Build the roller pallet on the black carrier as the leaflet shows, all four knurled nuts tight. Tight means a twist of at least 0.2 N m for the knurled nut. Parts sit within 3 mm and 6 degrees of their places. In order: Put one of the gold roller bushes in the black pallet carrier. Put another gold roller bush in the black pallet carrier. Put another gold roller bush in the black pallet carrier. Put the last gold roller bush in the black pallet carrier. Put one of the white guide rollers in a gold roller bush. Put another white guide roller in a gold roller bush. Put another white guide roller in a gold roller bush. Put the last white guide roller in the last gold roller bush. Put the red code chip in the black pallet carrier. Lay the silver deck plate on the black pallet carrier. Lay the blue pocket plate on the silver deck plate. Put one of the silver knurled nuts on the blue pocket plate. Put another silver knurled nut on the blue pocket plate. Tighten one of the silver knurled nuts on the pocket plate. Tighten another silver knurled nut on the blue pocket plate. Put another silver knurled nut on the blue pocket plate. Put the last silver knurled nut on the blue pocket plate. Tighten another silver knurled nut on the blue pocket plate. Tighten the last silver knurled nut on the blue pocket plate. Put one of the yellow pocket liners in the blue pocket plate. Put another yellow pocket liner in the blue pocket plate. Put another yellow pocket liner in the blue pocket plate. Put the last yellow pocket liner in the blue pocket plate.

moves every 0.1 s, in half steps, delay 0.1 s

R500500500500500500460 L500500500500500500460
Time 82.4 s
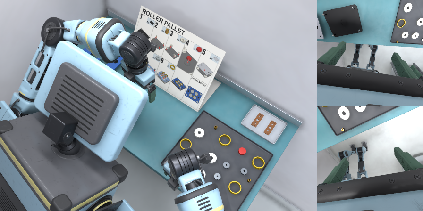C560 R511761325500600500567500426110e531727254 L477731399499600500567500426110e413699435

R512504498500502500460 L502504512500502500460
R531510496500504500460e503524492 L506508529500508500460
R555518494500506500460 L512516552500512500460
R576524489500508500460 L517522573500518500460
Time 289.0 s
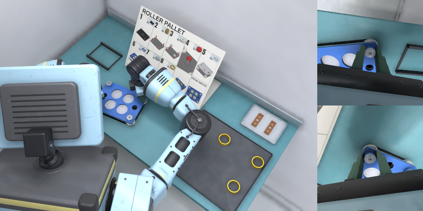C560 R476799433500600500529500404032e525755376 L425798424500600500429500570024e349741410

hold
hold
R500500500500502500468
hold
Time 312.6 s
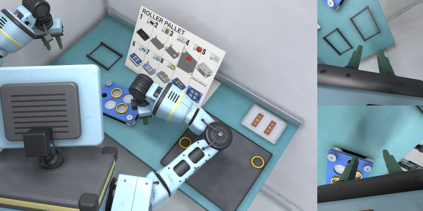C560 R482788403500600500513500401059e542749360 L390747461500600500401500485036e344717405

R586500450500516500500
R586502450498516500500
R586500450498516500500
R584500450500518500500
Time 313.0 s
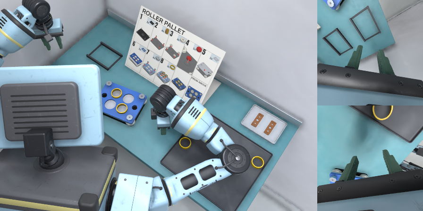C560 R503788390500600500500500400059e556749334 L390747461500600500401500485036e344717405

R582508451500518500500
R568528462500516500500
R551550471498514500500
R526552486498510500500
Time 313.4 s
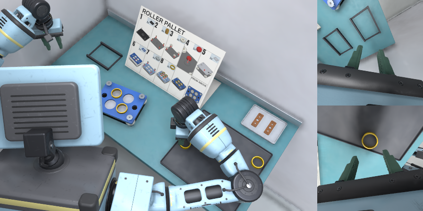C560 R517790381500600500488500401059e559748318 L390747461500600500401500485036e344717405

R508540497
R500522500
hold
R500500500
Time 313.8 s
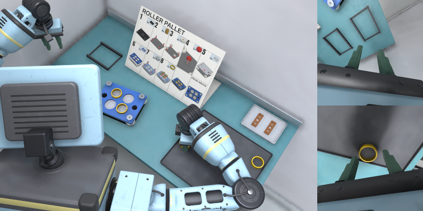C560 R521799379500600499484499401059e560749313 L390747461500600500401500485036e344717405

hold
R500502502
R499510508
R498520512
R499520508
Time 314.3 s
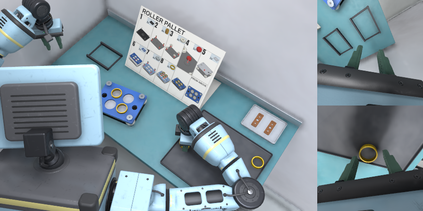C560 R521800380500600500484500401059e560749314 L390747461500600500401500485036e344717405

R500518502
R500514500
R500510500
R500506500
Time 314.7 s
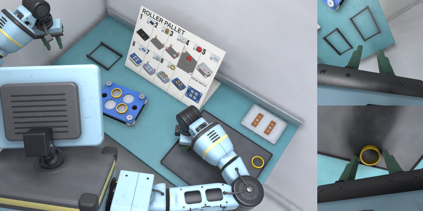C560 R521804381500600499484499401059e560750315 L390747461500600500401500485036e344717405

hold
hold
hold
R500500500502500500460
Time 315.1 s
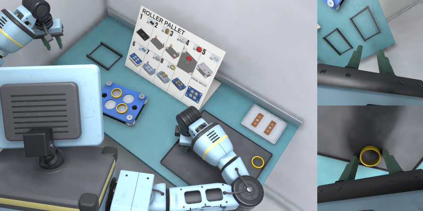C560 R521805381500600500484500401059e560750315 L390747461500600500401500485036e344717405

R500500500502500500460
R500500500500500500460
R500500500500500500490
R500488500500500500490
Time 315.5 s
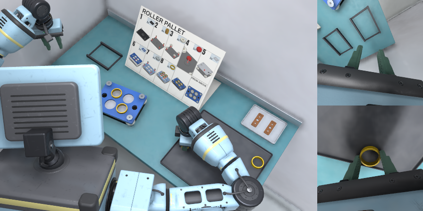C560 R521805381500600500484500401046e560750315 L390747461500600500401500485036e344717405

R500470500500500500490
R493448503500498500500e501484510
R482428510500494500500
R463430521498488500500
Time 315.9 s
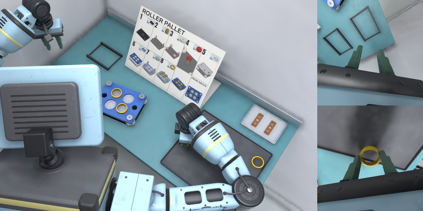C560 R520796381500600501485501401046e560749315 L390747461500600500401500485036e344717405

R438456533498486500500
R421478545500486498500
R414492548500486500500
R412498548500484500500
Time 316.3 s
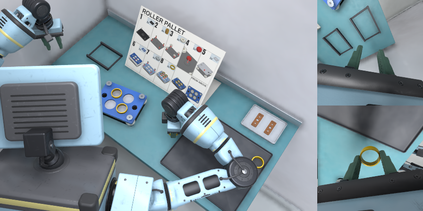C560 R506788389501600500495500400046e557748331 L390747461500600500401500485036e344717405

R412500548500484500500
R410500547500486500500e447498595
R412500550502486500500
R412500550502484500500
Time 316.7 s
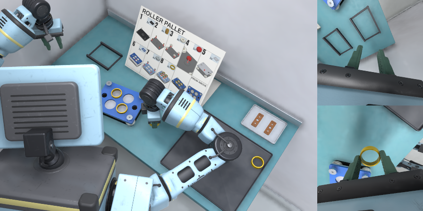C560 R484788401501600500508500400046e544749357 L390747461500600500401500485036e344717405

R412500548500484500500
R412498548500486500500
R412498550502486500500
R412500550502484502500e427492558
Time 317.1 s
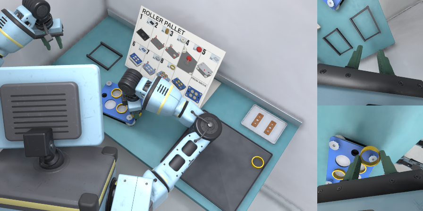C560 R468788411501600499517499402046e533749370 L390747461500600500401500485036e344717405

R410500547502484502500
R414502548502486500500
R419506545502486500500
R434514537500490500500
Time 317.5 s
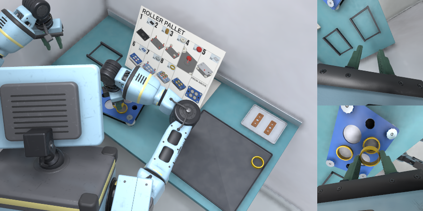C560 R449788422500600500528500404046e516748382 L390747461500600500401500485036e344717405

R458524522500494500500
R482522512
R495510503
R500502502
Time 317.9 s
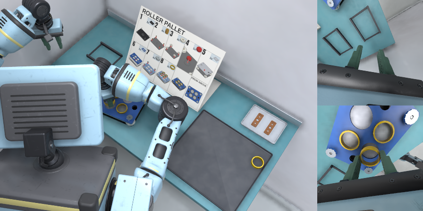C560 R441792426500600500532500405046e505749387 L390747461500600500401500485036e344717405

R500500500
hold
R500506500
R500518500
R500526500
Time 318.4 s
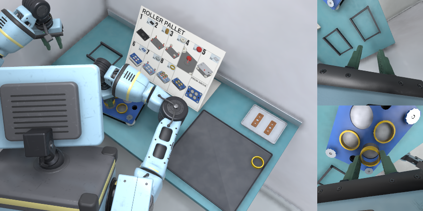C560 R441793426500600500532500405046e505750387 L390747461500600500401500485036e344717405

R500526498
R500522500
R500518500
R500512500
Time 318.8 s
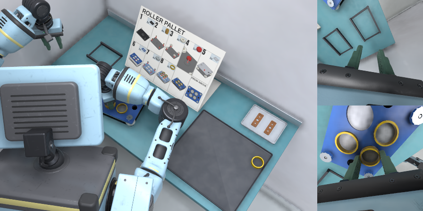C560 R441798426500600500532500405046e506753387 L390747461500600500401500485036e344717405

hold
hold
R500502500500500500514
hold
hold
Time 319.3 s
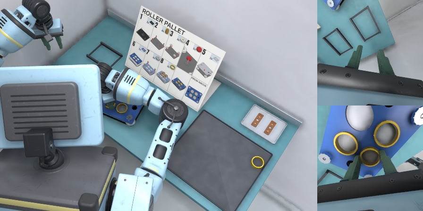C560 R441799426500600500532500405055e506754387 L390747461500600500401500485036e344717405

hold
R500488500e502484500
R502468498
R517450492500502500500
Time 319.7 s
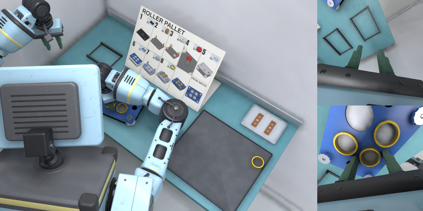C560 R441798426500600500532500405060e506751387 L390747461500600500401500485036e344717405

R543446482500508500500
R569458472500512500500
R588480463500512500500e583490458 L502500500
R597496458498514500500e593480445
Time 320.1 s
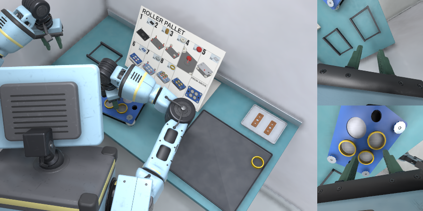C560 R449788422500600500528500404060e514748383 L390747461500600500401500485036e344717405

R599500458498514500500e590482439
R597500458498514500500e580490435
R597502458498514500500e575500430
R597500460500514500500
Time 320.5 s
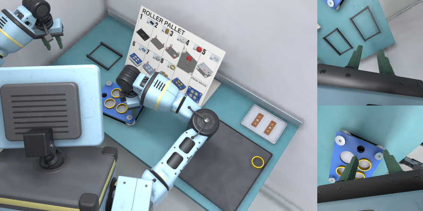C560 R470788413500600500518500402060e533745370 L390747461500600500401500485036e344717405

R597502458500514500500
R597500458500514500500
R597500458498514500500
R597500460498514500500
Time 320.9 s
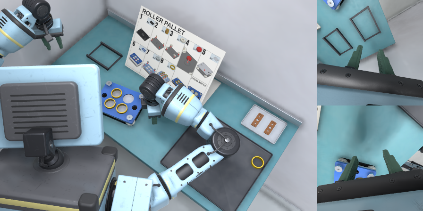C560 R491788404500600500507501400060e547746353 L390747461500600500401500485036e344717405

R597500460500514500500
R597500460500514500500
R597500460500514498500
R597500460500514498500
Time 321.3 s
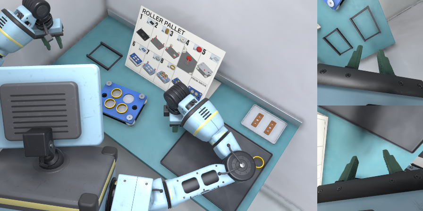C560 R512788394500600500497500400060e556747333 L390747461500600500401500485036e344717405

R597500460500514500500
R597502460498514500500
R597502460500514500500
R597500460500514500500
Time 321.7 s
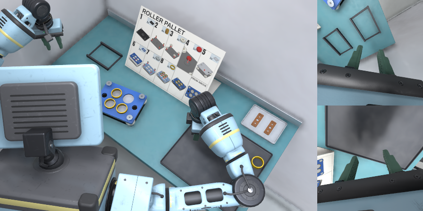C560 R536788384500600500485500401060e560746310 L390747461500600500401500485036e344717405

R597500460500514500500
R597500460500514500500
R599500460500514500500
R599500460500514498500e498500461
